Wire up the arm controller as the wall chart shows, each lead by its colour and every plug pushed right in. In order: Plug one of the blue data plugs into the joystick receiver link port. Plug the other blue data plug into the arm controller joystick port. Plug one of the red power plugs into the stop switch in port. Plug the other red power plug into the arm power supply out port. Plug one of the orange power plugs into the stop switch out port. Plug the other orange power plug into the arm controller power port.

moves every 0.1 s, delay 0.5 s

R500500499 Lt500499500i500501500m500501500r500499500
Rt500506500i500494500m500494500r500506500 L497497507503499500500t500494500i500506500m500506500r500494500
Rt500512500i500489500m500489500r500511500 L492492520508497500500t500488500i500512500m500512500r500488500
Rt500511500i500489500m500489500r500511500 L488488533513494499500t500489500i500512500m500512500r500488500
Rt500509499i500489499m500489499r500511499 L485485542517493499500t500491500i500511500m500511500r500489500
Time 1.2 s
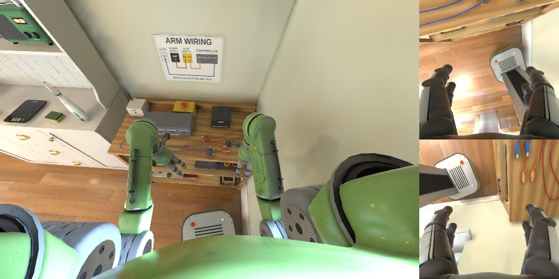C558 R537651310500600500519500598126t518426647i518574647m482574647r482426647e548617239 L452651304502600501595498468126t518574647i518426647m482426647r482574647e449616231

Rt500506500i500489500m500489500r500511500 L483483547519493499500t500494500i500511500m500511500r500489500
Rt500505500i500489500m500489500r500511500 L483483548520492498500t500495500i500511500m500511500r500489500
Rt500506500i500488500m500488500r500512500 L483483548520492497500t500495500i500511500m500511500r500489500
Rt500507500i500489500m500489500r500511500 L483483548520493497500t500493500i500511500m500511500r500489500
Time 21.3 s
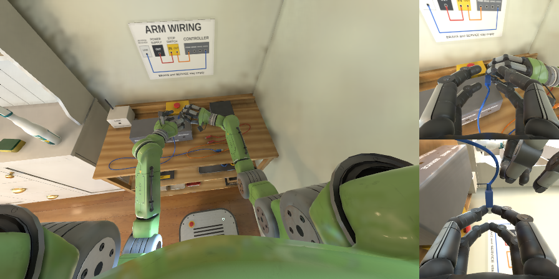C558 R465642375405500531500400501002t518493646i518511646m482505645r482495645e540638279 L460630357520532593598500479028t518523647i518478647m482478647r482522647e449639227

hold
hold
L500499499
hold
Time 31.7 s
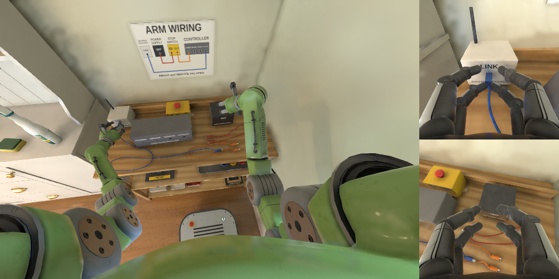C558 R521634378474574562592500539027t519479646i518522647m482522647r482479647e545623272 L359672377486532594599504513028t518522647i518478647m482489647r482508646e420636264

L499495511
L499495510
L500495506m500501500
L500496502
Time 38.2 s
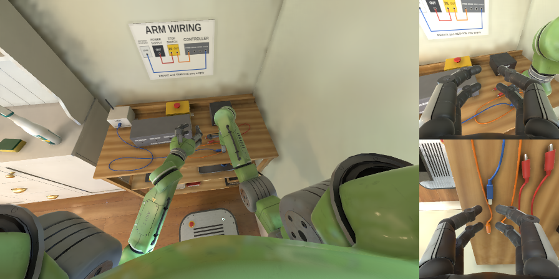C558 R522676342511599501488501599022t519481646i518519646m482519647r482481647e539627269 L480627335519533592598500479028t518523647i518478647m482477646r482522646e440636211

hold
hold
Rt500502501i500498501m500497500r500503500
Rt500504501i500496501m500495500r500506500
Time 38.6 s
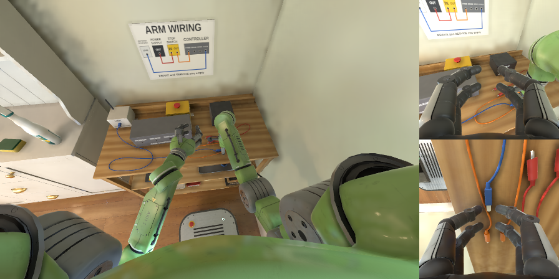C558 R522683342510599501488500599022t519481646i518519646m482519647r482481647e540629268 L480627335519533592598500479028t518523647i518478647m482477646r482522646e440636211

Rt500505500m500495500
Rt500506500i500494500m500495500r500506500
Rt500506500i500494500m500495500r500506500
Rt500506500i500494500m500495500r500506500
Rt500506500i500494500m500494500r500506500
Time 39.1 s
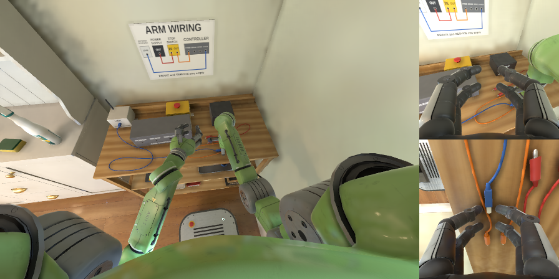C558 R522684342510599502488500599022t518481647i518519646m482519647r482481647e540630268 L480627335519533592598500479028t518523647i518478647m482477646r482522646e440636211

Rt500507499i500499499m500494499r500506499
Rt500507499m500494500r500506500
Rt500502499m500494500r500506500
Rr500506499
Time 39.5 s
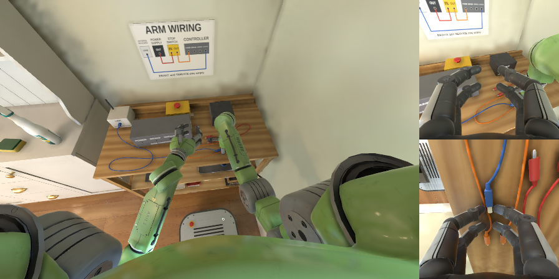C558 R522684342510600502488499599011t519487647i518514647m482513647r482488647e540630268 L480627335519533592598500479028t518523647i518478647m482477646r482522646e440636211

Rt500503499i500497499m500496498r500504498
Rt500510496i500488495m500487493r500513493
Rt500516492i500479490m500478487r500523487
Rt500520489i500473486m500472483r500528482
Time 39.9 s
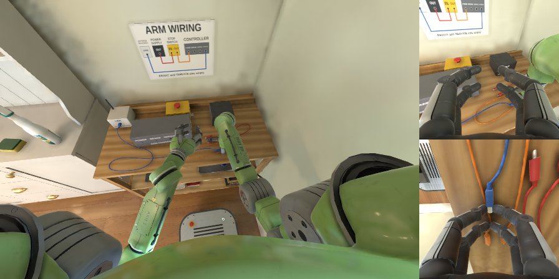C558 R522684342510600502488500599006t519492647i518514647m482508647r482494647e540630269 L480627335520533592598500479028t518523647i518478647m482477646r482522646e440636211

Rt500519490r500528483
hold
hold
R500496500
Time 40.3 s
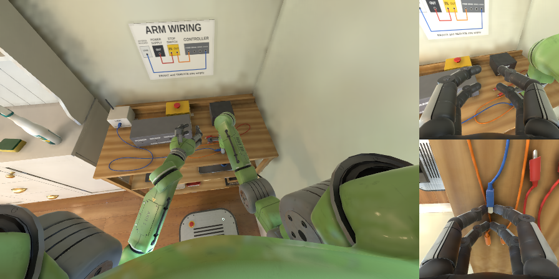C558 R522684342510600501488500599005t519493647i518514647m482507648r482495648e540630268 L480627335519533592598500479028t518523647i518478647m482477646r482522646e440636211

R500491500
R501486499
R501482499
R500479499
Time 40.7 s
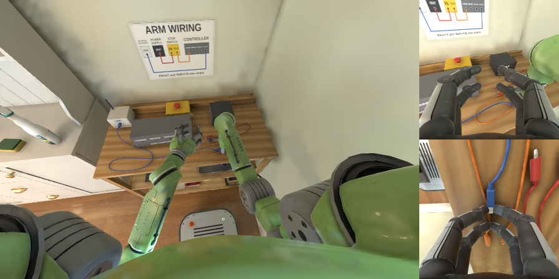C558 R522684342510599501488500599002t519495646i518513646m482506647r482496647e540630268 L480627335520533592598500479028t518523647i518478647m482477646r482522646e440636211

R500478499500499501500e500495502 Le500499500
R501475499502494507500
R501472500505488515500
R499471500508484520500
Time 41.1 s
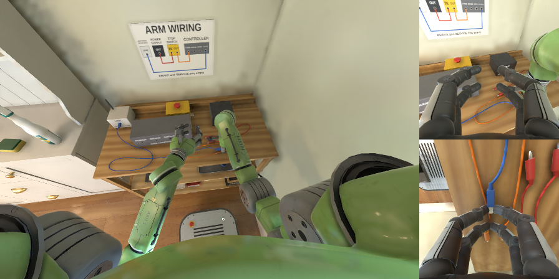C558 R522680342510599502488500599002t519495646i518513646m482506647r482496647e540629268 L480627335520533592598500479028t518523647i518478647m482477646r482522646e440636211

R495472502510482523500
R489477506511482524500
R483482509513482523500
R479485511515483523500
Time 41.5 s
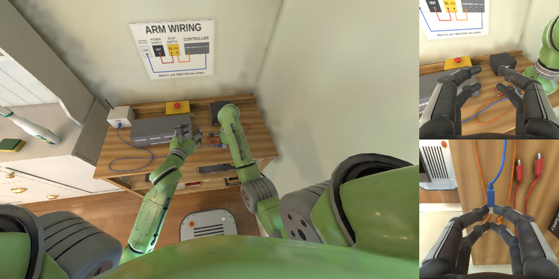C558 R522672342506600503484498599002t519495646i518513646m482506647r482496647e541626268 L480627335520533592598500479028t518523647i518478647m482477646r482522646e440635211

R478487512517484523500
R479488511519485522500
R478488511520486522500
R478488511521487522500
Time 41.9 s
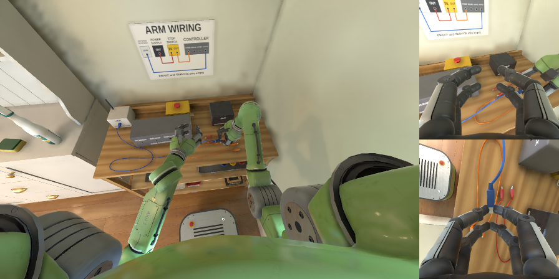C558 R519660344471595514464475590002t519495646i518513646m482506647r482496647e545627263 L480627335520533592598500479028t518523647i518478647m482477646r482522646e440635211

R477490511522488521500
R477490512523490521500
R476490512524492521500
R476490511525494521500
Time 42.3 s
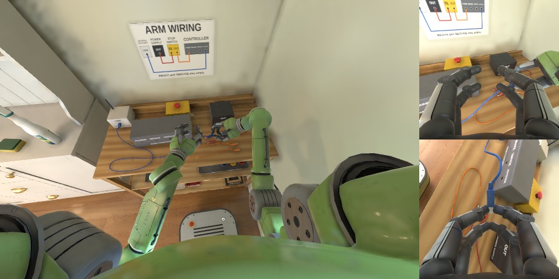C558 R507653350435571525458438567002t519495646i518513646m482506647r482496647e547632261 L480627335520533592598500479028t518523647i518478647m482477646r482522646e440635211

R477490510524495520500 L501500501
R482492508520497516500 L503504512
R488495506514499512500 L506508523
R493498503507500506500 L505508520
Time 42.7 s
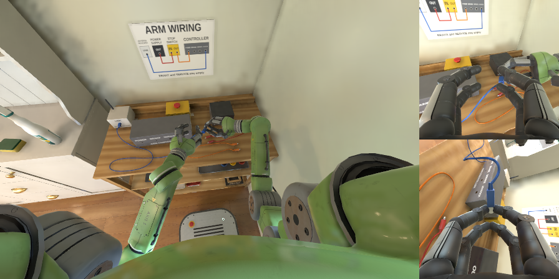C558 R498648355415543529470413540002t519495646i518513646m482506647r482496647e548637261 L480627335519533592598500479028t518523647i518478647m482477646r482522646e440635211

L503505510
L501502502
hold
hold
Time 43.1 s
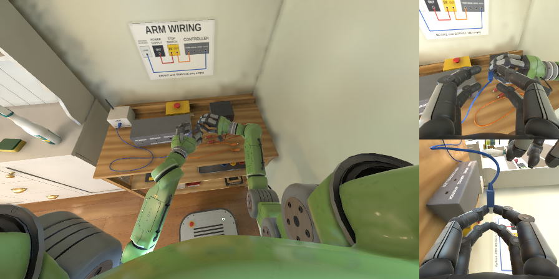C558 R489642360405507531494400506002t519495646i518513646m482506647r482496647e547641263 L480628337519533592598501479028t518523647i518478647m482477646r482522646e441636213

hold
hold
hold
hold
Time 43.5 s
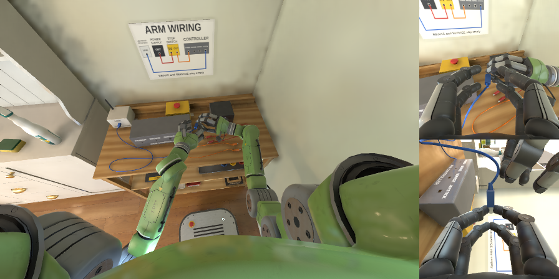C558 R487642360405500531500400500002t519495646i518513646m482506647r482496647e547641264 L482630343519533592598501479028t518523647i518478647m482477646r482522646e443638218

R499499498 L500499499
hold
hold
hold
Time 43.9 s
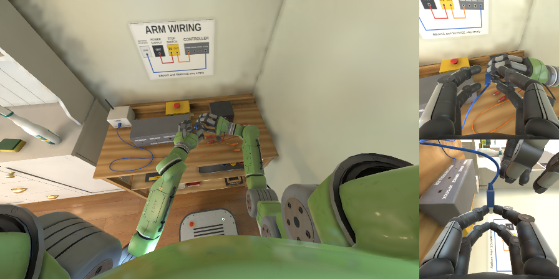C558 R487642361405500531500400500002t519495646i518513646m482506647r482496647e547641264 L482630343520533592598500479028t518523647i518478647m482477646r482522646e443638218

B502496500
B508485500
B514472499
R505501502500500501500 B518465499
L507501504 B517467499
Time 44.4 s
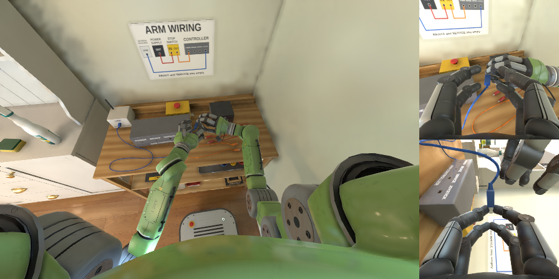C558 R487642360405500531500400500002t519495646i518513646m482506647r482496647e547642264 L482630343520533592598500479028t518523647i518478647m482477646r482522646e443638218

B512477499
hold
hold
hold
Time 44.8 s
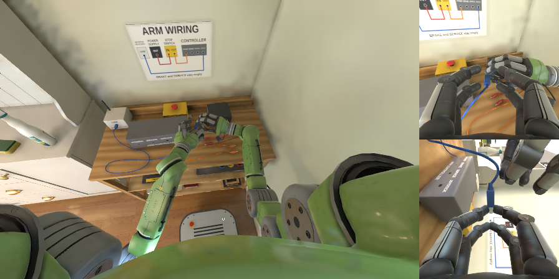C558 R488641361405501531499400500002t519495646i518513646m482506647r482496647e550642266 L483630344520532593598500479028t518523647i518478647m482477646r482522646e446638220

hold
hold
hold
R504501502
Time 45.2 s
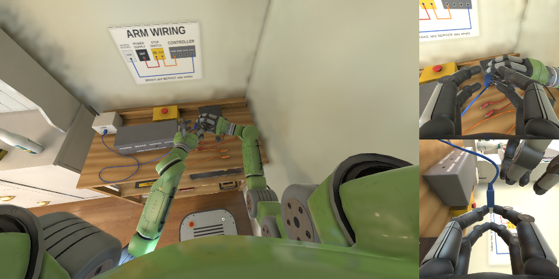C558 R485642359405500531501400500002t518495646i518513646m482506647r482496647e544641261 L480631342519533592598501479028t518523647i518478647m482477646r482522646e440637215

hold
hold
hold
hold
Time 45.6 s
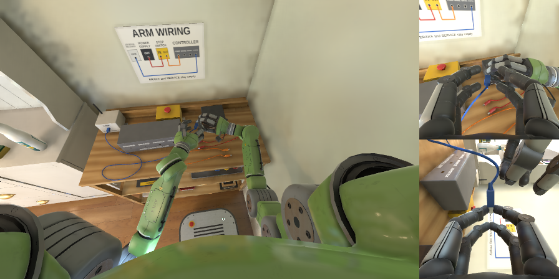C558 R487642361405500531500400500002t518495646i518513646m482506647r482496647e548642264 L482630343520533592598500479028t518523647i518478647m482477646r482522646e444638219

hold
L500505504501501501500
L498510506502502501500
L498512506501502501500
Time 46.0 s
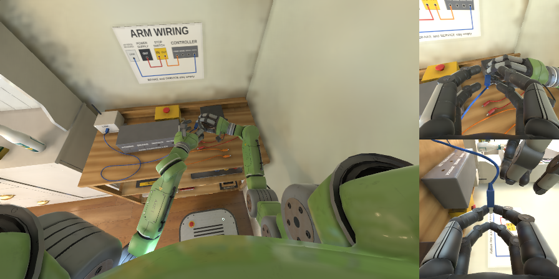C558 R487642360405500531500400500002t518495646i518513646m482506647r482496647e547642264 L482630343519533592598501479028t518523647i518478647m482477646r482522646e443638218

L500510504
L501508503
L501505501
hold
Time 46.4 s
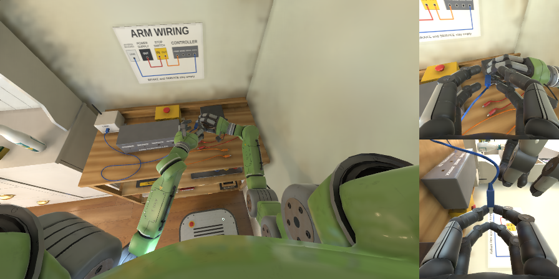C558 R487642360405500531500400500002t518495646i518513646m482506647r482496647e547642264 L481632344520532593598502478028t518523647i518478647m482477646r482522646e444638218

L500500499
hold
hold
Lm500504501r500496501
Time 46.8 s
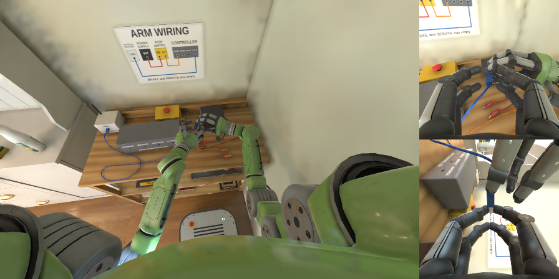C558 R487642360405500531500400500002t518495646i518513646m482506647r482496647e547642264 L482636346521532592597502477028t518523647i518478647m482477646r482522646e444639219

hold
Lm500504501r500496501
Lm500505501r500495501
Lm500505500r500494500
Lm500506500r500494500
Lm500507499r500493499
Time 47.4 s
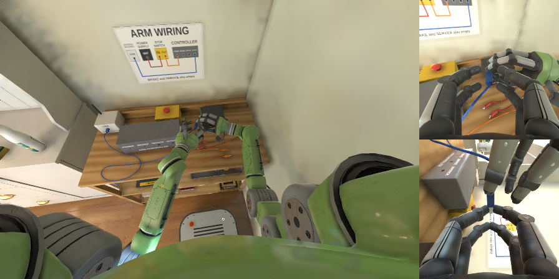C558 R487642360405500531500400500002t518495646i518513646m482506647r482496647e547642264 L482636346521532592597502477028t518523647i518478647m482479647r482521647e444639219

Lm500507499r500494499
hold
Lm500504499r500497499
Lm500506498r500495498
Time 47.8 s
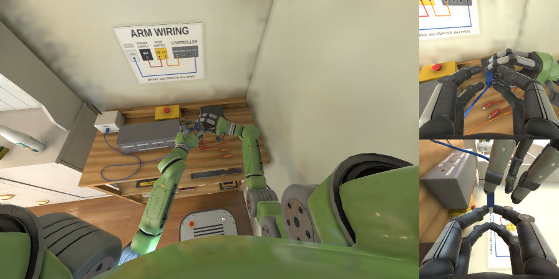C558 R487642360405500531500400500002t518495646i518513646m482506647r482496647e547642264 L482636346521532592597502477028t518523647i518478647m482484648r482515648e444639219

Lm500507498r500493498
Rt500514493i500480491m500479489r500521488 Lm500509497r500491497
Rt500505498i500493498m500493497r500508497 Lr500490496
Rt500499500i500501500m500501500r500499500 Lm500509496
